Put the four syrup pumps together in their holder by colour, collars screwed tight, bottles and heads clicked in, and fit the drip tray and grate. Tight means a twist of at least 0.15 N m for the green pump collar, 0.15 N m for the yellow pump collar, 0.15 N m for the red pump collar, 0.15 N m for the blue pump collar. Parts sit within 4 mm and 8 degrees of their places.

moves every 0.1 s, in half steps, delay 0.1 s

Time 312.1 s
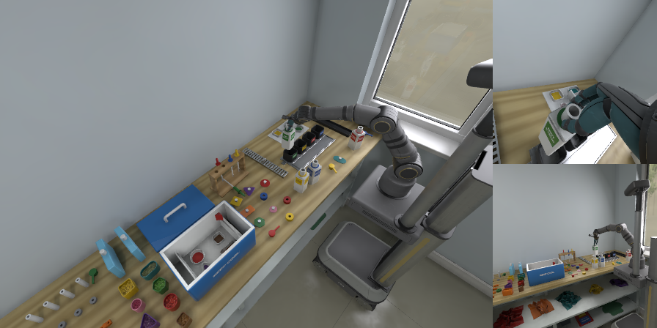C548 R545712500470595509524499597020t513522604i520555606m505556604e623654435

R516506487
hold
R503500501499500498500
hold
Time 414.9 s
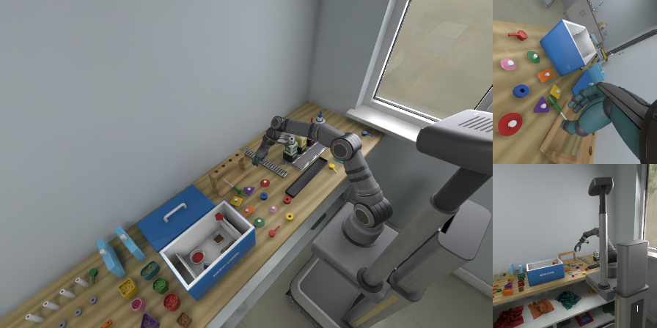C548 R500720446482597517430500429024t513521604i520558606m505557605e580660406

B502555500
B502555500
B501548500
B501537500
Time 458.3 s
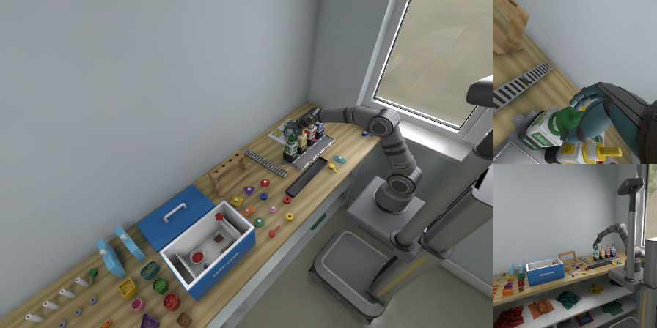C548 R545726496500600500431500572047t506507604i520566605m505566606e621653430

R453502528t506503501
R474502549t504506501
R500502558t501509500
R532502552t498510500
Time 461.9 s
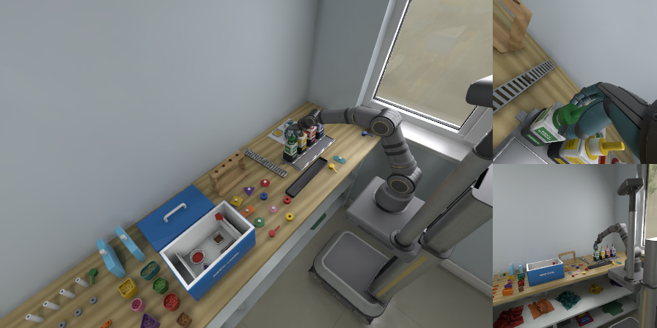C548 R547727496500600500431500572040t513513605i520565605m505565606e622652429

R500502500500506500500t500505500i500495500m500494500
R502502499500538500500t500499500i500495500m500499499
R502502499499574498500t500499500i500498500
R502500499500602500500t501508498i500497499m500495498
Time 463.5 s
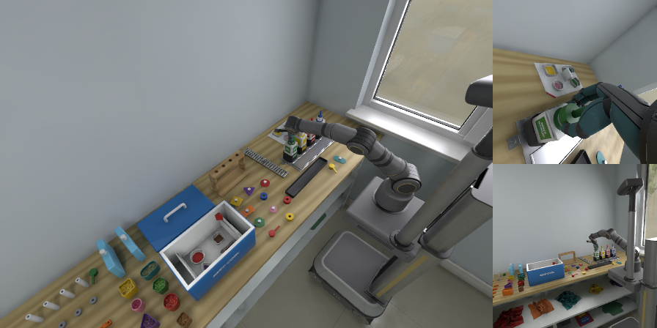C548 R547728496500600500533500594030t509518604i521560605m506561606e600665419

R506498498500520500500
R504498499t510521495i497490498
hold
Rt511520495
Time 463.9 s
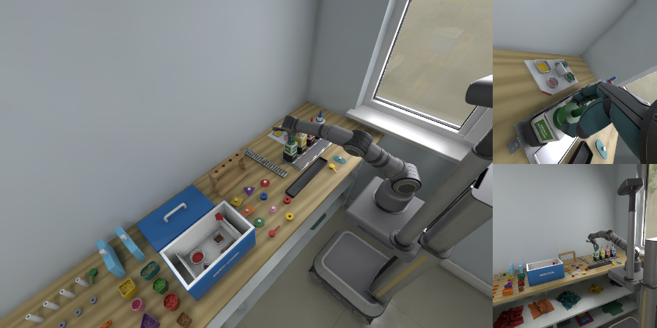C548 R547728496500600500544500590030t509518604i521560605m506561606e598669420

R503498501500506500500
R503498501500524500500
R503498501500540500500t512521494
R503498501498536501500
hold
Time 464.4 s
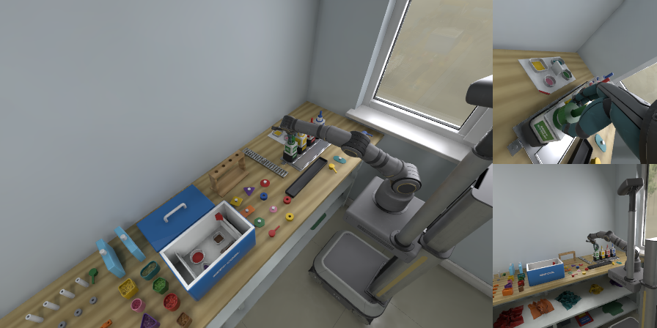C548 R548728496500600501553500585030t509518604i521560605m506561606e596673422

Rt514521494
R502498499500504500500
hold
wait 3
R503496501
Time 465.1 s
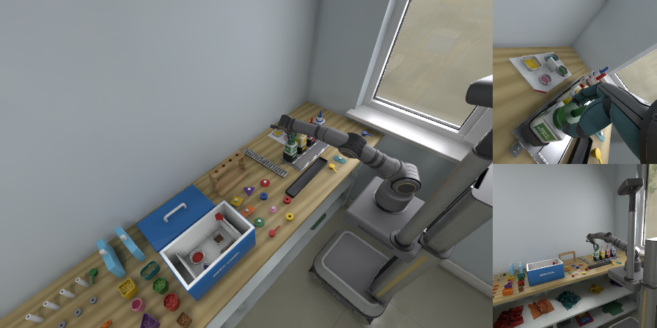C548 R548728496500600500560500580030t508518604i521560605m506561606e595675424

R504496499
Rt515521494i497489497m498487495
hold
hold
Rt508511498i499494499m500494498
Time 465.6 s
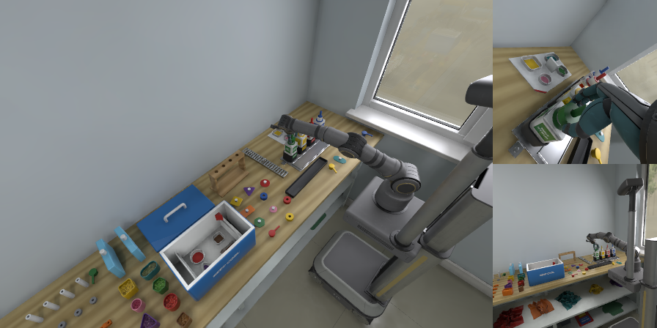C548 R548728496500600500560500580030t508518604i521560605m505561605e595675424

R503498501t499500500i501500500m501501500
Rt499499500i500501500m501502501
R501492502t500498500i499501500m501502500
R502464499t501498500i499502500m501502500
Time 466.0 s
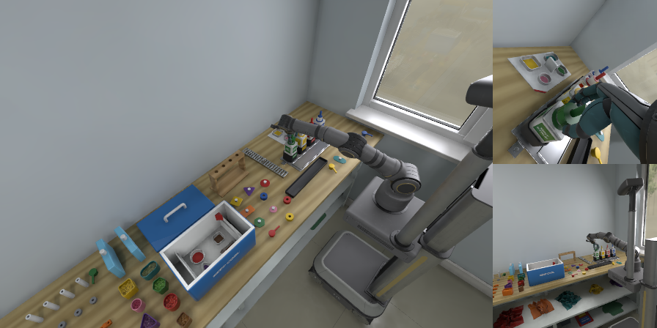C548 R548727496500600500561500580033t507516604i521562606m505562606e595675424

R500434496500498500500t501498500i500503500m501503500
R500416472500488500500t502492500i500508500m500507500
R495420444500476500500t503494500i500507500m499506500
R489458409500470500500t504496500i499504500m499504500
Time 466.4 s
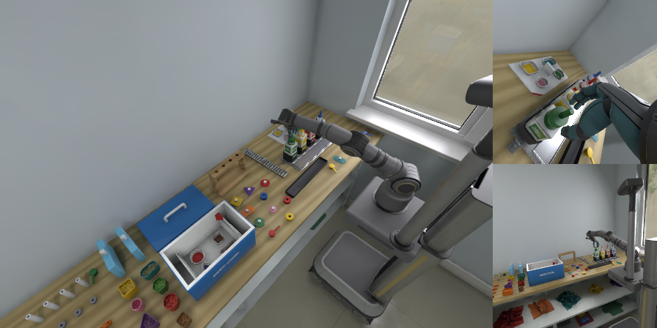C548 R547717493500600500557500582043t509512604i521567606m506567606e597672423

R487498387499472498500
R486530374499474498500t502500500
R485542372500474500500
R485544372498474501500t501500500
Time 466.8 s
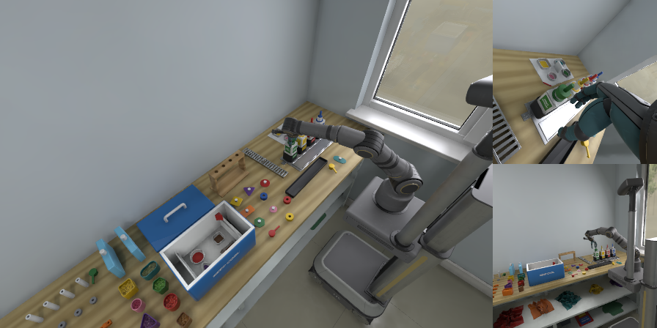C548 R545716473500600501542499591047t512510604i520569606m505569606e602661410

R485544372498474501500
R484544373499476498500
R484544373499476498500
R484544373500476500500
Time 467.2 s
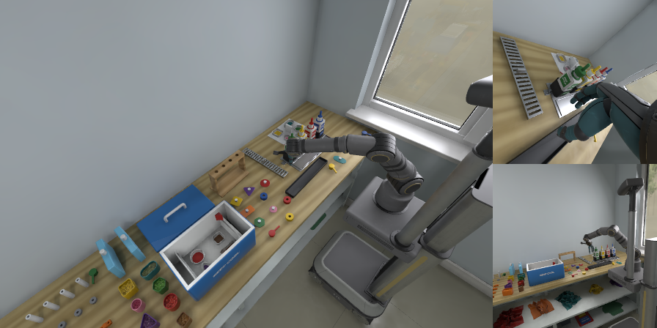C548 R542724450500600501528499596047t513509604i520569606m505569606e607655399

R486544374498474501500
R486544374498474501500
R486542374498474501500
R484544373500476500500
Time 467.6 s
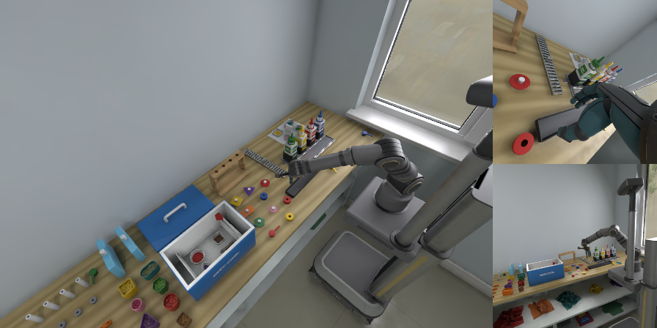C548 R539732428500600500512500599047t513509604i520569606m505569606e610655391

R484544375500476500500
R485550377499474498500
R486556389497474499500
R490562422498478501500
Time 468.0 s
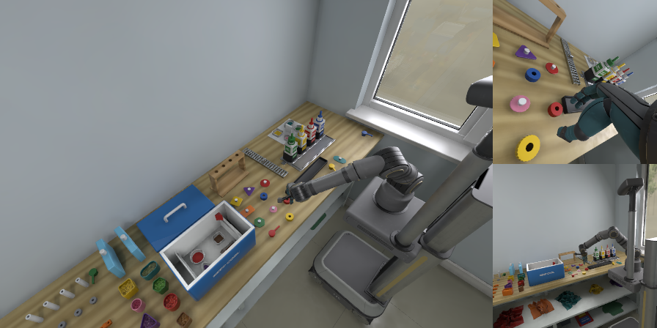C548 R536741405500600501497499600047t513509604i520569606m505569606e609657384

R496562458498486501500
R499544487500492500500
hold
hold
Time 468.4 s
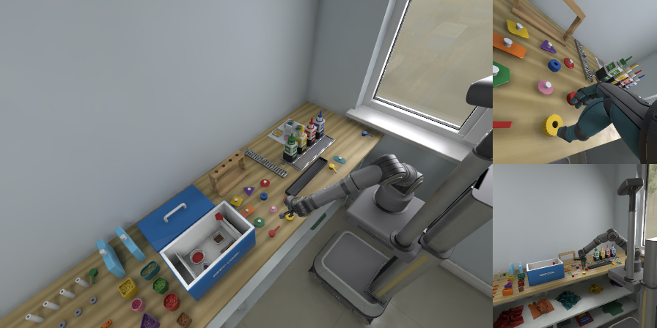C548 R535750397500600500488500599047t513509604i520569606m505569606e607662379

R501498502
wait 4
R500500504
hold
hold
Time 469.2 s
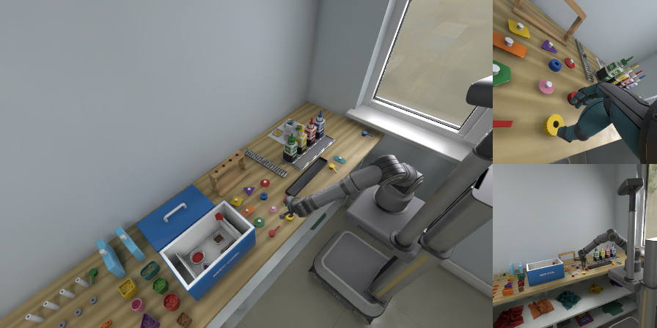C548 R534750397500600500488500599047t513509604i520569606m505569606e607662379

hold
R503518497
R505538491498500501500
R504548490
R503546492
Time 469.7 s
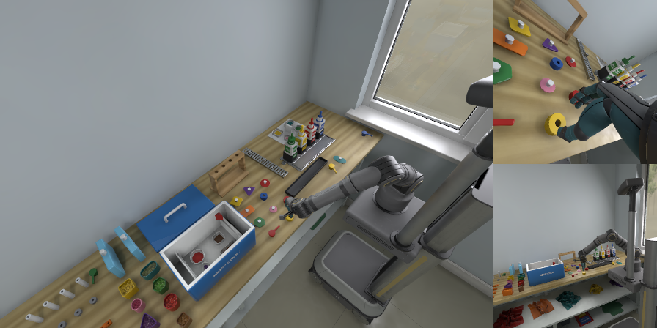C548 R535753397500600500488500599047t513509604i520569606m505569606e606663378

R501540497
R502536499
R501524502
hold
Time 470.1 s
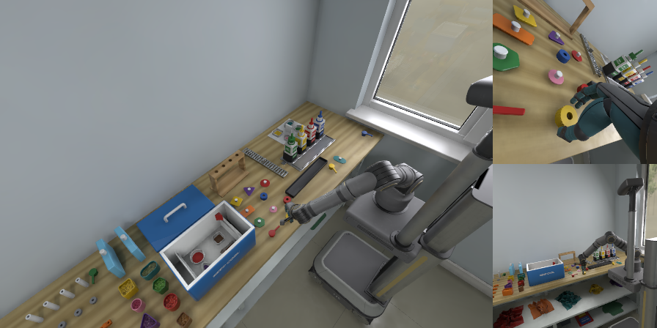C548 R535761395500600500488500599047t513509604i520569606m505569606e604667376

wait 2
Rt500503500i500498499m500497499
Rt500505500i500496499m500495499
Rt500505500i500495500m500495500
Rt500505500i500495500m500496500
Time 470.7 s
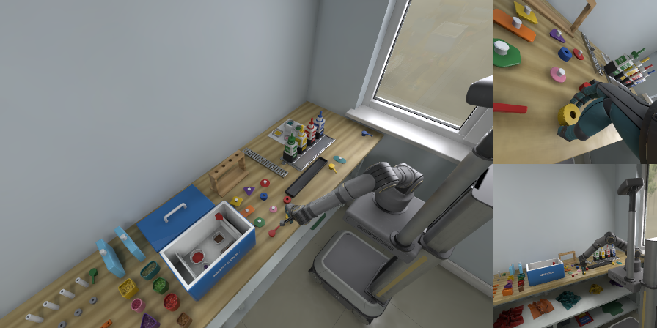C548 R535763395500600500488500599043t513511604i520567605m505567605e603668376

Rt500504500i500495500m500496500
Rt500504500i500495500m500495500
Rt500501500i500496500m500495500
Rt500502500i500501500m500499500
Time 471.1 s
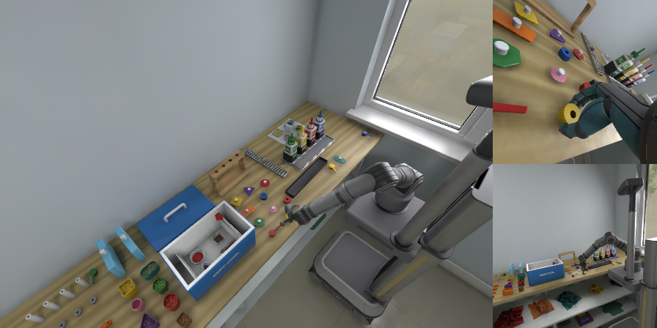C548 R535763395500600500488500599034t513515604i520562605m505563605e603668376

Rt501508499i500499500m500498499
Rt501514497i499496499m500497498
R501494502t501514497i499494499m500495498
R501470504501498502500t501513497i499492498m500492498
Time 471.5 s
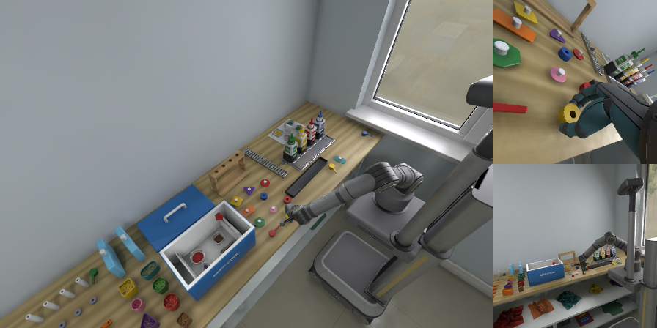C548 R535762395500600500488500599032t513517604i520562605m505562605e603668376

R500440506501494504500t500510499i500493499m500493499
R495410519504486516500t500508499i500494499m500494499
R489396537509482527500
R482400561510480537500t501510498i499496499
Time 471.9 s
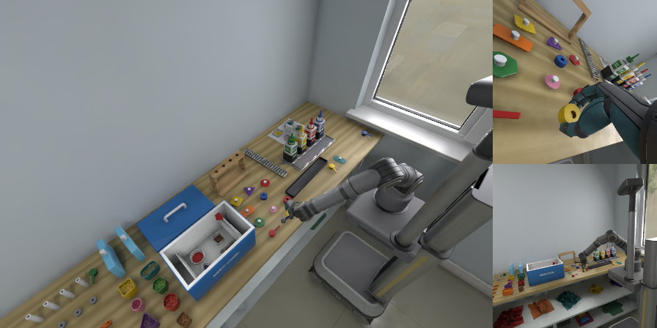C548 R535754397497600501484499599032t513517605i520560605m505561605e607662377

R474416581511480539500
R467434600509482537500
R462450608507484534500
R460462615504484526500t501511498
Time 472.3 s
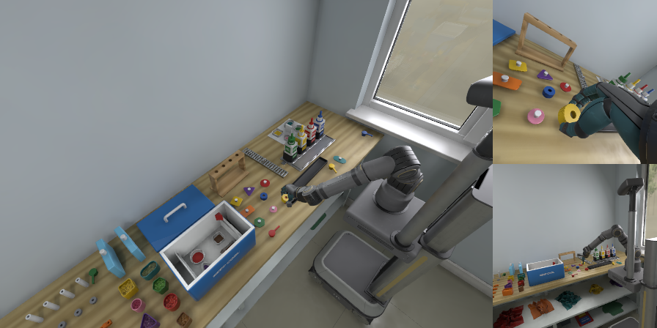C548 R530738409474596505474488596032t513517604i520561605m505561605e616653381

R460468620502484516500t501513497i499495499m500494498
R466468624501482508500t501514497i499494499m500493498
R469468627501482502500
R477466626499480498500
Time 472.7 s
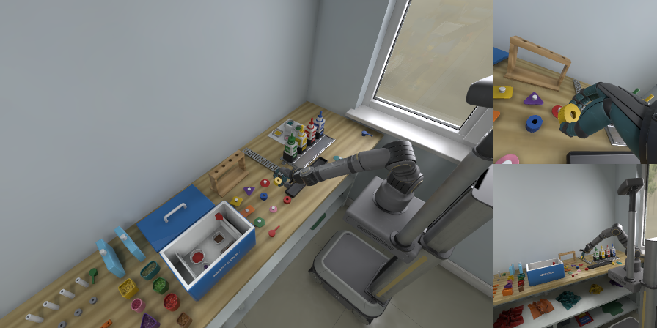C548 R522732430462593503466483593031t513517604i520561605m506562605e615652387

R484466627500480494500
R495462627499478492500t501511498i500495499m500494498
R503462626501476491500t501510498
R518460626502476488500t501511498
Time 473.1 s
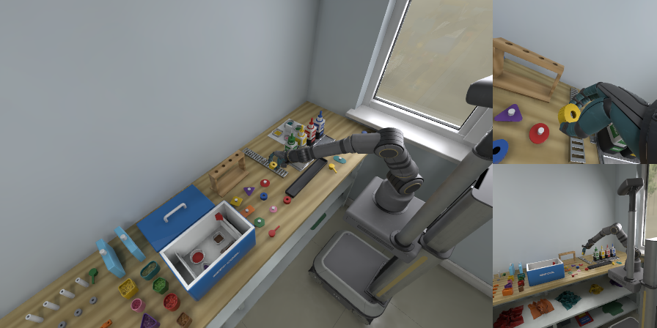C548 R519727451466594499454485588031t513517604i520561605m506562605e613651403

R529460626504476488500t500509499i499496500m499495499
R542458621503474486500
R553458615502474484500
R565460608504474483500t501510498
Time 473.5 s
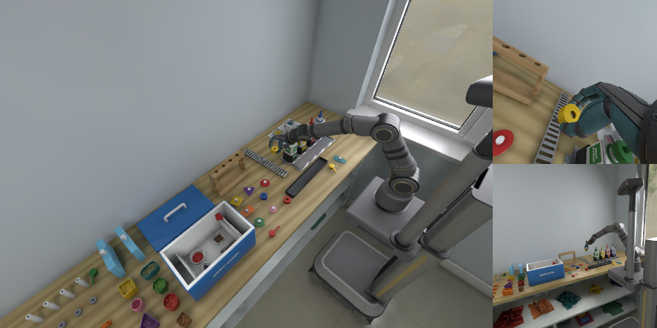C548 R523720472473596495441487580032t513517605i520561605m505562605e618651422

R575460601506476483500
R585464593506476483500
R591466586505478481500
R597468580507478480500
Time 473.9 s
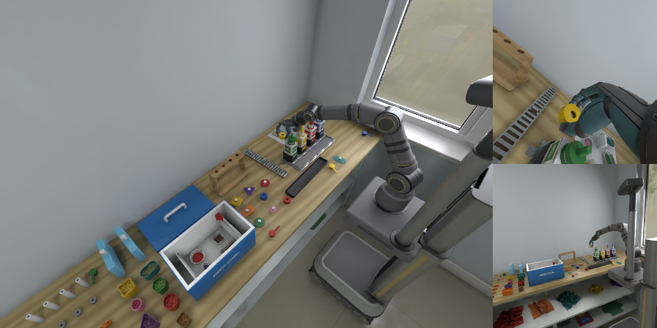C548 R536713490484599495429492570032t513517605i520561606m505562605e627652433

R600470576508478482500
R601476574507478484500
R595488570506478487500
R573510553504480490500
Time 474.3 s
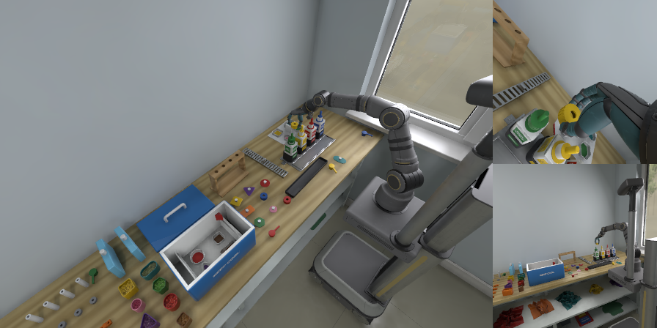C548 R553708504495600498420498560032t513517604i520561606m505562605e634652438

R548528534502484495500
R523526514
hold
R503504501
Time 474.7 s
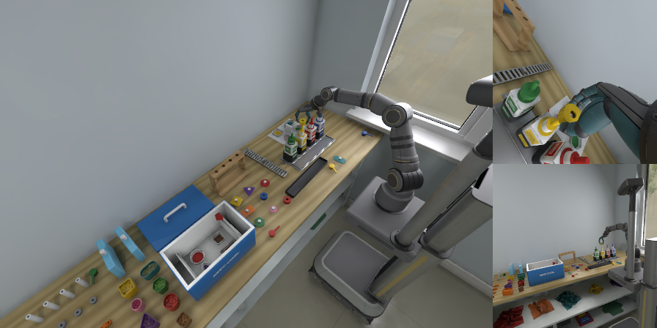C548 R563711511500600499414500551032t513517604i520561606m505562605e639654442

R501500502502500499500
hold
hold
R499506498t500509499i500495499
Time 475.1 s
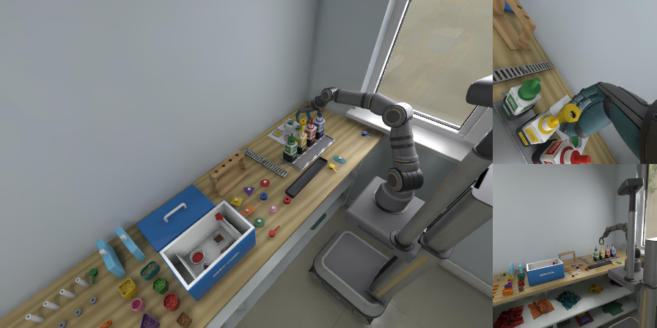C548 R564711511500600500414500551032t513517604i520561606m505562605e639654442

R499514496
R499520496
R499522498
R500528500
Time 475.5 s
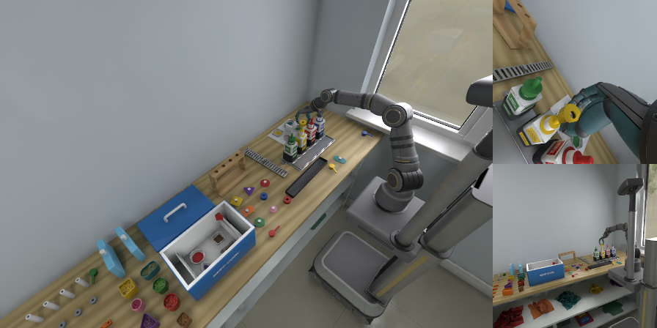C548 R564713511500600500414500551032t512517605i520561605m505562605e639654442

R501534502
R501540502
R501542502
R498538501
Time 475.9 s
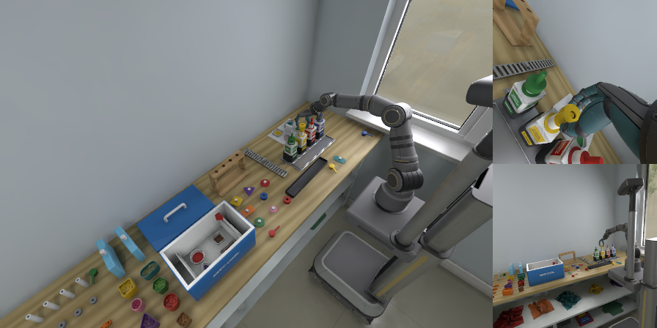C548 R564719511500600500414500551032t512517605i520560605m505561605e639655443

R498534501500508500500
R498524501500544500500
R500512500500580500500
R500502500500572500500t501511498
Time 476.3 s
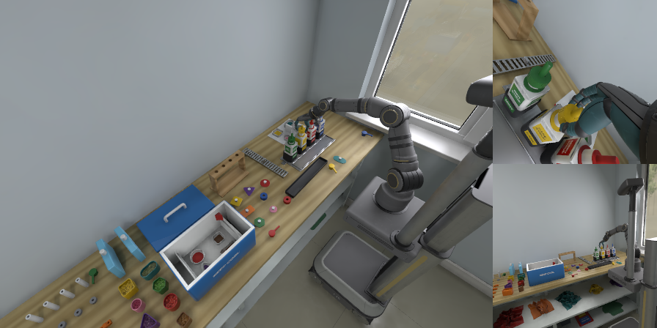C548 R563725511500600500418500557032t512516605i520560605m505561605e637655443

R501502502501542502500t501512497m500494498
Rt503513497i499495499
Rt503514497m500493498
Ri499494499
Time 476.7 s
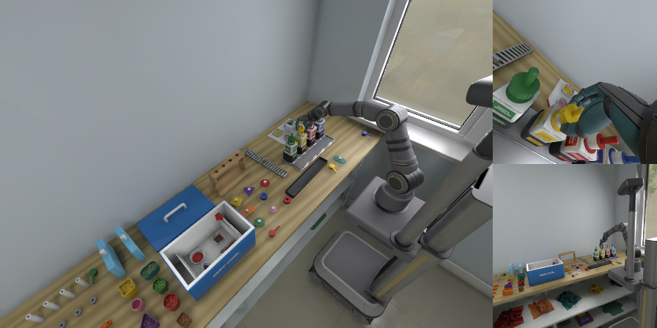C548 R563725511499600500440500580031t512517604i520560605m505561605e630652436

Rt501510498i499496499m500495499
Rt500503500i500499500m500498500
Rt500499500i500501500m500501500
Rt500499500i500501500m500501500
R496502501t500498500i500502500m500502500
R475500503t500498500i500503500m500503500
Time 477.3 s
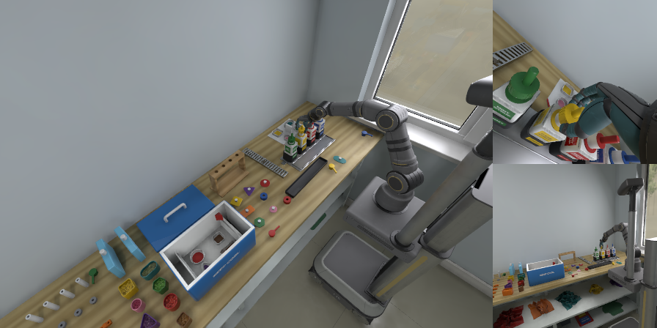C548 R563725511500600500440500580034t512515605i520562605m505563605e630652436

R454496508t500496500i500504500m500504500
R446498522m500502500
R455500538
R480500553
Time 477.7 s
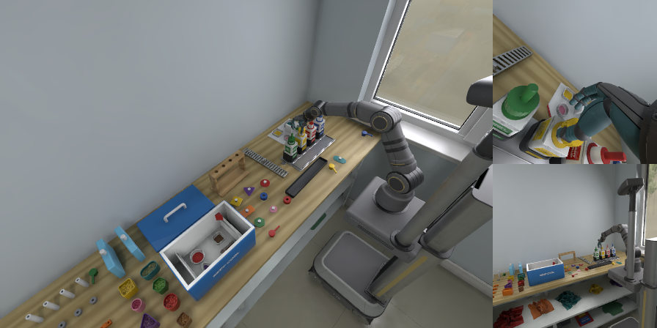C548 R556725513500600500440500580046t513507605i520565605m505566605e626655438

R508500557t498505499e500532539
R538500545t496505499e519512527
R558502526t492502499e534492510
R561504495t491497500e537472490
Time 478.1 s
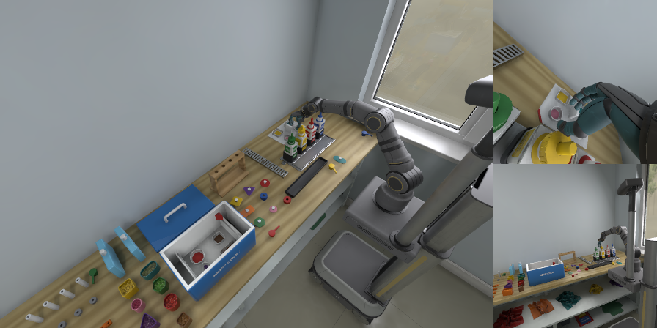C548 R557725521500600500441500581035t518519603i520566605m505566605e625661444

R551506467t492491501
R522502448t496489501
R495502444t499490501
R468500457t502492501
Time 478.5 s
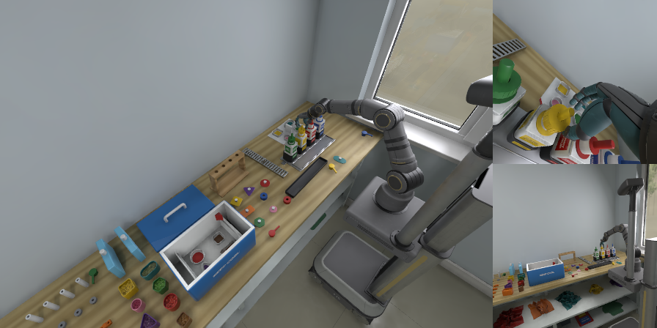C548 R564726517500600500441500580040t506513604i520566605m505566605e630656441

R450502477t505496501
R447502506t506499501
R457502532t506504500
R480502551t504507500
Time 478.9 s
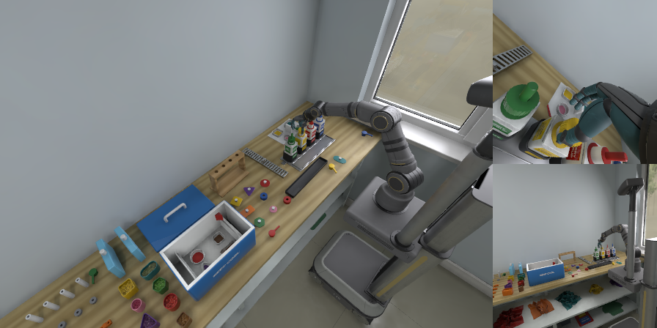C548 R556726513500600500440500580051t511502604i520566605m505566605e627656439

R508502557t501510500
R536502546t497509500
R556502527t493507499
R564504498t491501500
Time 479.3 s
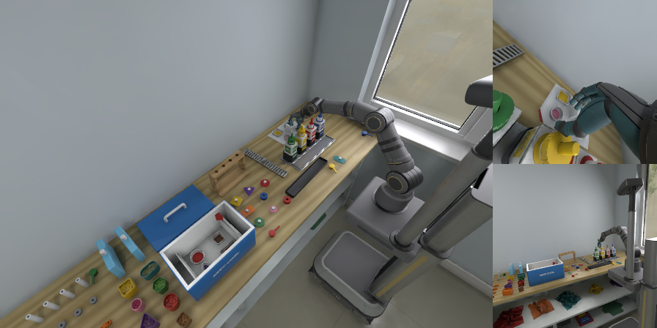C548 R556726521499600500441500581036t521517604i520566605m505566605e625661444

R555504469t489493500
R524504447t493488501
R494502442t497487501
R467502455t501489501
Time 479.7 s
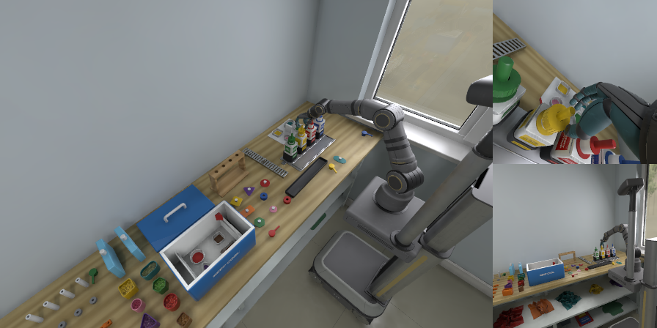C548 R564726517499600500441500580037t506516603i520566605m505566605e630656441

R448502473t505493501
R446502505t507498501
R453502532t507503501
R479502554t506506500
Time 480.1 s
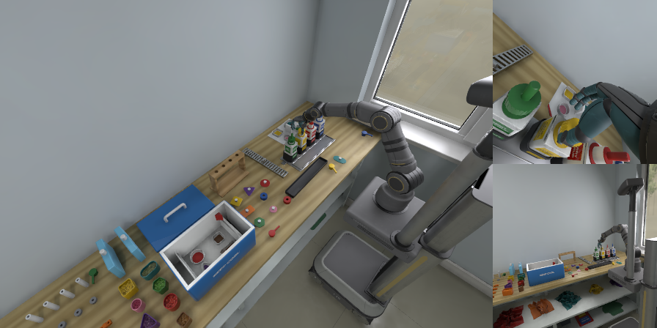C548 R556727513500600500440500580051t510503604i520566605m505566605e626656439

R508502563t502509500
R541500559t499509500
R567500542t494506500
R569502500t491501500
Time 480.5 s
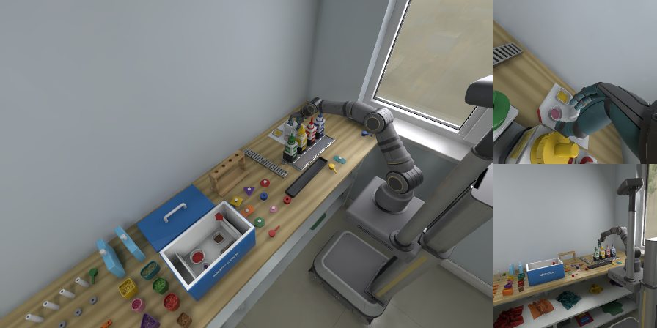C548 R557727523500600500441500581038t519515604i520566605m505566605e624662445

R553502459t493497500
R518500437t497497500i500501500
R489500435t500497500
R462500453
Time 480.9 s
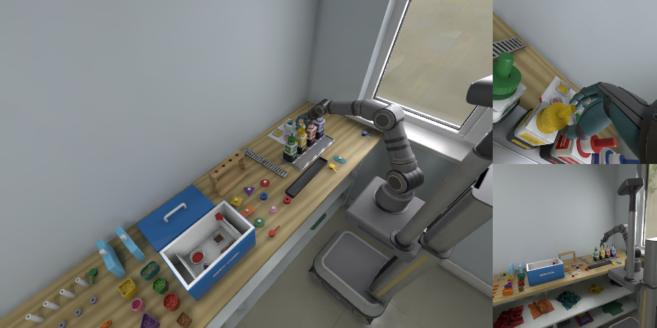C548 R565727517499600500441499580040t509514604i520566605m505566605e630656441

R445500475t505499501
R442500502t506502501
R453500517
R480500499t503505500
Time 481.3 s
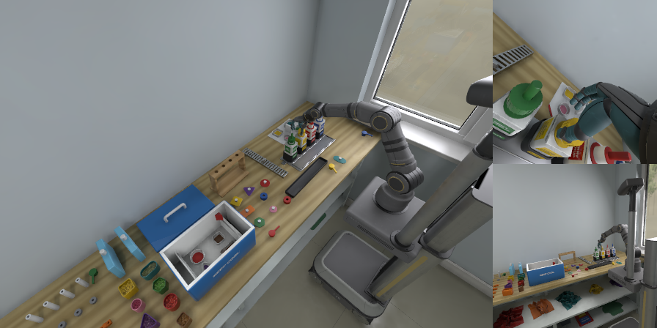C548 R556727513500600500440500580045t513509605i520567605m505566605e626656439

R507500475t501504499
R542498477t499502499m500501500
R561498497t498500500
R552500511
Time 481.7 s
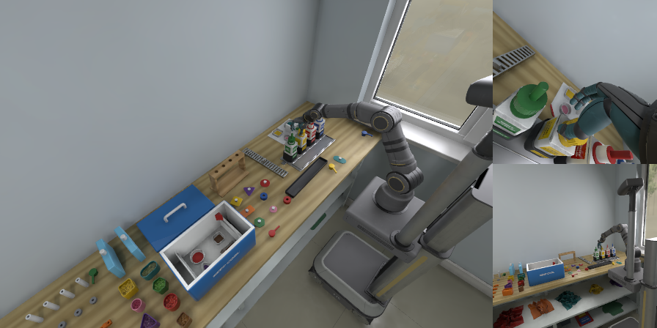C548 R558727510500600500440500580041t514513604i520567605m505566605e626655437

R528500510
hold
hold
hold
hold
